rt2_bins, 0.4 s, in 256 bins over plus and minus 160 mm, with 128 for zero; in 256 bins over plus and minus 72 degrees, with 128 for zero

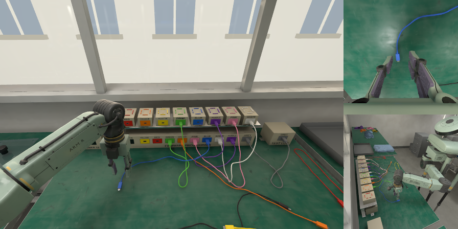R 575 301 71, -7 -1 -100, 23 -97 0, 40. Base. Camera 243 22 568, 82 21 -54, 25 -97 0

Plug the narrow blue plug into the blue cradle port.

0 122 134 102 127 128 134 206 128 128 128
